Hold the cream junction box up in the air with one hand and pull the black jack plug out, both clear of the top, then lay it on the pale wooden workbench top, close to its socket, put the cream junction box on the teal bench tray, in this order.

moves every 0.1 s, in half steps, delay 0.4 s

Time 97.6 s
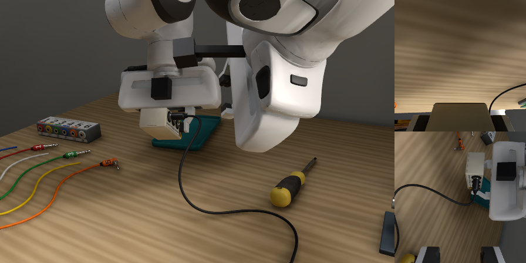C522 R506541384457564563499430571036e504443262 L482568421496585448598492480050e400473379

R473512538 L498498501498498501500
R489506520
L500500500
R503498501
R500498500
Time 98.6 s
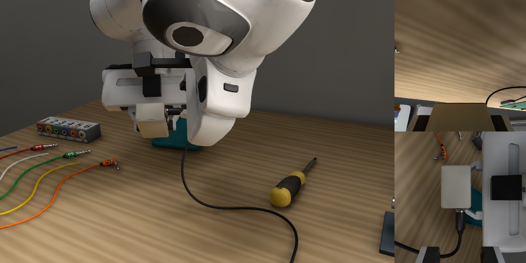C522 R492548404457564563499429571036e502452280 L477567421501582443600500501050e397471379

R483522523
R488518519
R494510510
hold
hold
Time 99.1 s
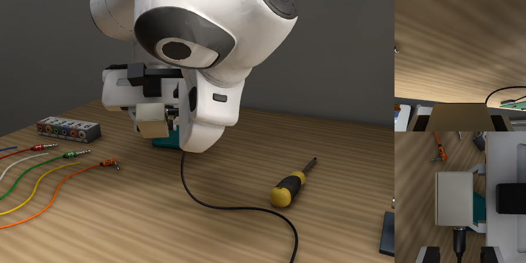C522 R488553409457564563499430571036e501457286 L477567421501582443600500501050e397471379

R500500500500500500464
hold
hold
hold
hold
hold
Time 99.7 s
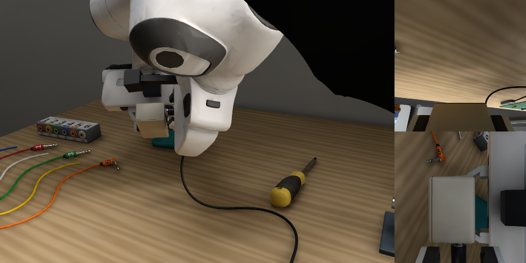C522 R487555412457564563499429571036e501460289 L477567421501582443600500501050e397471379

hold
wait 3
R509500500
R519500501
R531500501
R538500501
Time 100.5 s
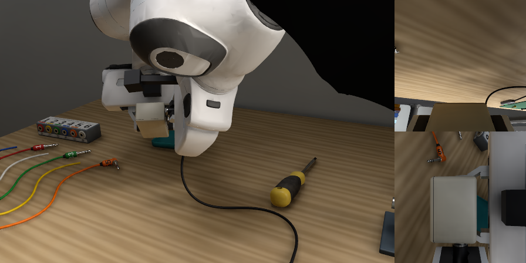C522 R487555412457564563499430571012e501460289 L477567421501582443600500501050e397471379

R547500501
R554500501
R556500500
R539500500
R518500499
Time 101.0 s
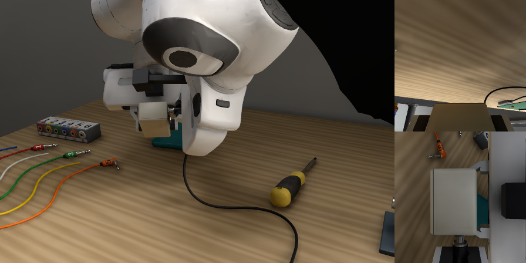C522 R490555412455564563498429571012e502459289 L478567421501582443600501503050e397471379

hold
hold
hold
R501508502493502500500 L505500518502500499500
R500516504484506500500 L513500539506502499500
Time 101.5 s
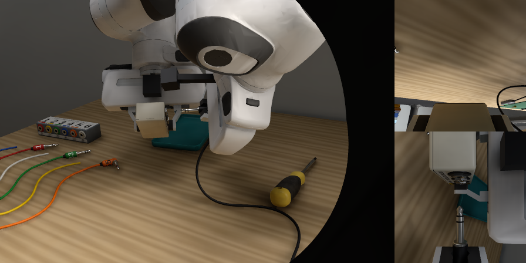C522 R500555412457564563499429571012e505459289 L477567421501582443600500501050e397471379

R500526507477510500500 L519504565511504499500
R497528506472512500500 L526504582512506498500
R497530506469512499500 L529504592515508498500
R496532505469512499500 L526504589515506498500
R494530506469512499500 L522504570512504498500
R492530507469512499500 L516504548510504497500
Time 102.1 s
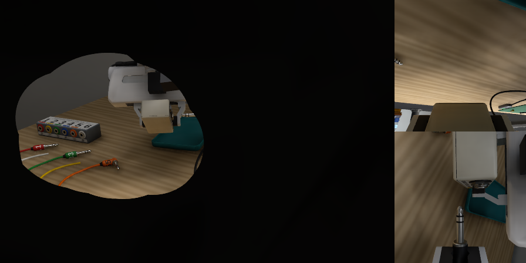C522 R500558413459571557502438578012e504461291 L479567429500585447600499499050e399476382

R492530507469512499500 L508502523
R491530505470512501500
R490530506469512502500
R490532506469512499500
R490536503472512500500
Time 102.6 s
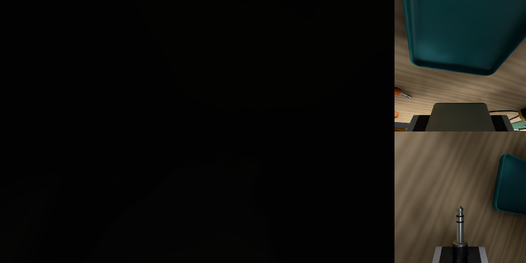C522 R499566414465585540511462592012e498467296 L485568449499590457600498494050e404494389

R490540503475510501500
R497540502484506500500
R498536501
R500530500500500500500
R500528500
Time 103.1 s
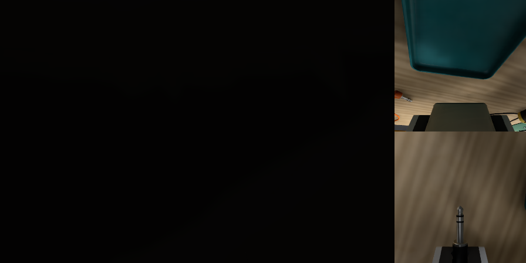C522 R496576416468594515523493597012e495476303 L486568451499591458600498493050e404495389

R500518500
R500510500
hold
R500504500500500500516
hold
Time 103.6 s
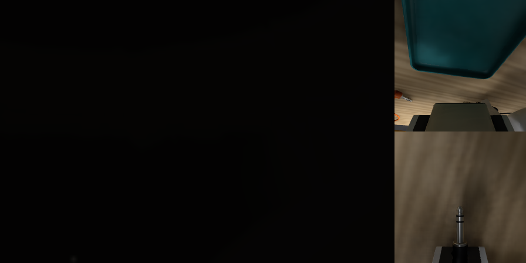C522 R495585416469595508526500597012e494484307 L486568451499591458600498493050e404495389

hold
hold
hold
hold
R500498500
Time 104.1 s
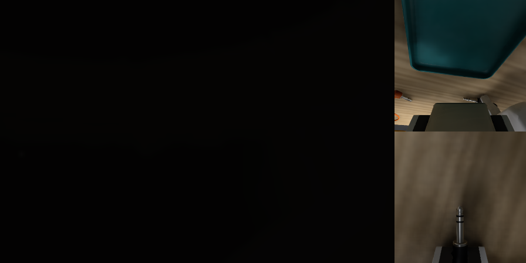C522 R496587416469595508526500597012e494485307 L486568451499591458600498493050e404495389

R504486500
R510468497 L501500502
R519448494e500470484 L504500511509504500500
R525438488e501462478 L508502523517508497500
R532434475 L512504532525510495500
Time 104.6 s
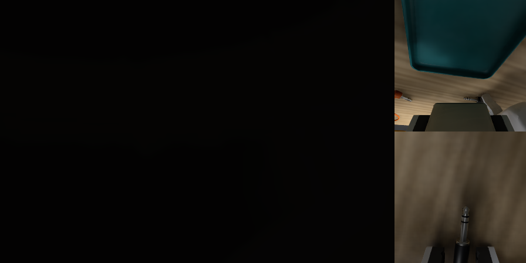C522 R496587416469595508526500597028e494484307 L486568451499591458600498493050e404495389

R540434461 L512506541532512496500
R545438446 L514506545535516496500
R548444438 L515506547536516495500
R548448438 L513508548535514494500
R545450442 L514506545535514494500
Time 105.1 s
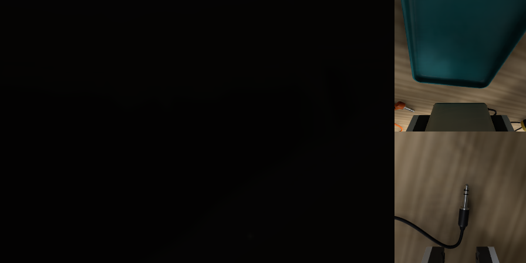C522 R501573413469595509526500597028e495475302 L487569456499595468599497488050e405495388

R534462455 L512504537529512495500
R522476469 L510504526521510497500
R508490486 L505500518512506498500
hold
R500502500
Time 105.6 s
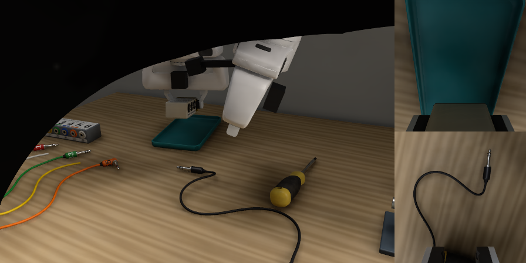C522 R513558398469595509526499596028e500459289 L491571468501600500596499473050e407493385

hold
R500500500 L500502500
L497514499
L497528499
L497538499
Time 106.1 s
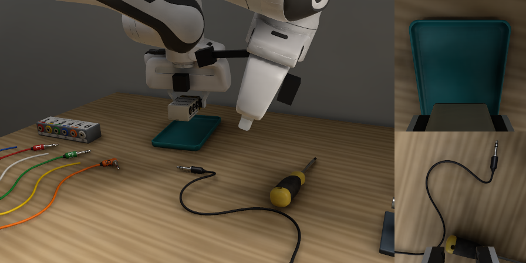C522 R516555394469595509526500597028e501456285 L492572472503599510595500468050e408492384

L498540501
L498536501
L500528500
L502516499
L500508500
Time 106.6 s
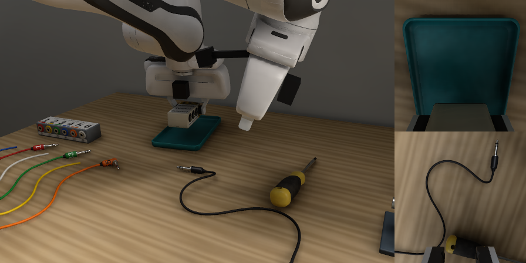C522 R516555394469595508526500597028e501456285 L492577472503599510595500468050e408494385

L500504500
L500504500500500500514
hold
hold
hold
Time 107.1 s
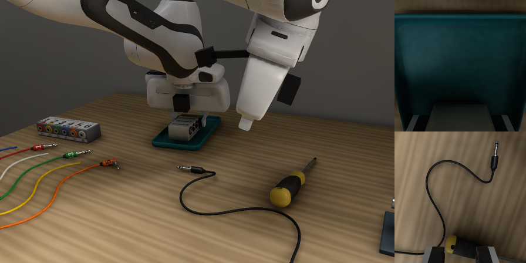C522 R516555394469595508526500597028e501456285 L492584472503599510595500468050e409498386

hold
hold
hold
hold
L500486500
